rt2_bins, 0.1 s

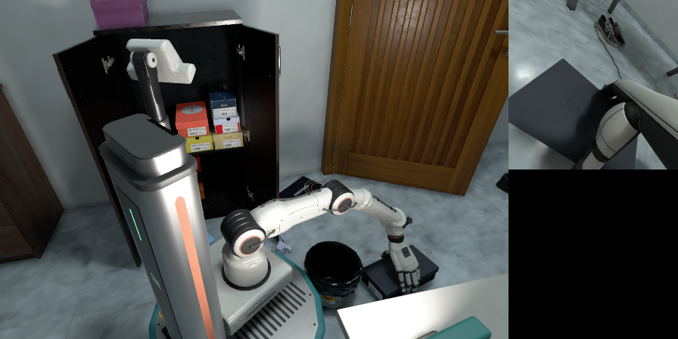R 709 -299 93, 6 17 -98, -30 -94 -18, 136, tips 20 -26 169, 30 151 173, 7 150 177, -17 149 173, -39 150 144. Base. Camera -360 -552 1315, 55 62 -56, 73 -68 -5

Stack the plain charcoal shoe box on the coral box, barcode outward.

0 128 128 142 128 128 128 0 128 128 128 128 128 128 128 128 128 128 128 128 128 128 128 128 128 128
